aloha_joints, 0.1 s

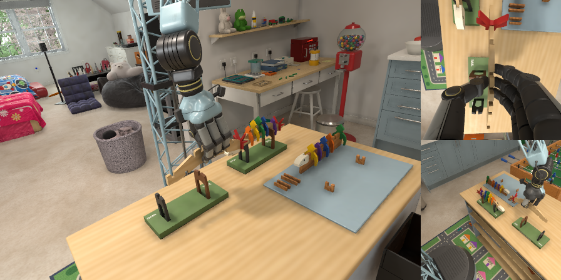R joints 28 72 -11 79 36 36 -61, 685 -394 192, 6 16 -99, 100 -4 6, 2, tips 0 -14 175, 30 11 178, 0 11 178, -30 11 178. Torso joints 926. Camera 1201 -792 542, -71 55 -44, 65 75 -10
[0.494, 1.263, -0.198, 1.384, 0.629, 0.631, -1.059, 0.01, 0.000, -0.014, 0.175, 0.030, 0.011, 0.178, 0.000, 0.011, 0.178, -0.030, 0.011, 0.178, 0.926]

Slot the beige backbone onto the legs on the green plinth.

[0.556, 1.278, -0.208, 1.355, 0.618, 0.656, -1.106, 0.00, 0.000, 0.012, 0.161, 0.030, -0.004, 0.172, 0.000, -0.004, 0.171, -0.030, -0.002, 0.172, 0.926]
